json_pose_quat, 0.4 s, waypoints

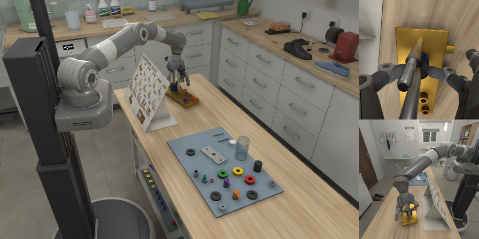R 510 580 71, -9 -2 -100, 88 46 -9, 32, tips 0 -30 159, 30 95 176, 0 25 160, -30 94 177. Base. Camera 268 -1061 936, 14 81 -57, 99 -17 0
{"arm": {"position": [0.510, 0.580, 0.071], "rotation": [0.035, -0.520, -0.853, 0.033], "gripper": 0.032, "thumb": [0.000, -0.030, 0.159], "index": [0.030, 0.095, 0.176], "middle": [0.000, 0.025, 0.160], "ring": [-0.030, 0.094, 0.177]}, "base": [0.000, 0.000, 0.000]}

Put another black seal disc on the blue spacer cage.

{"arm": {"position": [0.511, 0.580, 0.066], "rotation": [0.035, -0.520, -0.853, 0.030], "gripper": 0.017, "thumb": [0.000, -0.013, 0.149], "middle": [0.000, 0.001, 0.148], "ring": [-0.030, 0.095, 0.176]}}
